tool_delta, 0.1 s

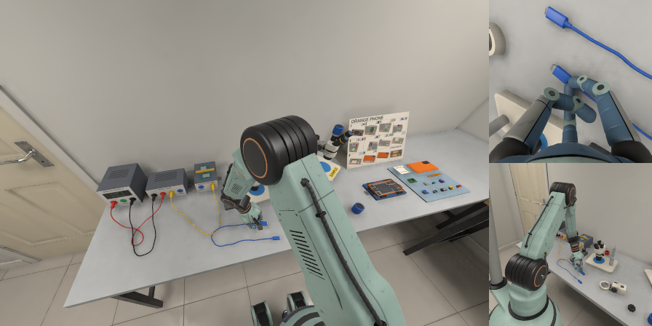R 65 720 343, 42 91 0, -91 42 -2, 10, tips 0 27 98, 5 2 145, -6 1 145. Base. Camera 1498, 0 70 71, 100 0 0

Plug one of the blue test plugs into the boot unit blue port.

R500499474500498498496t500500500i490499495m509500496
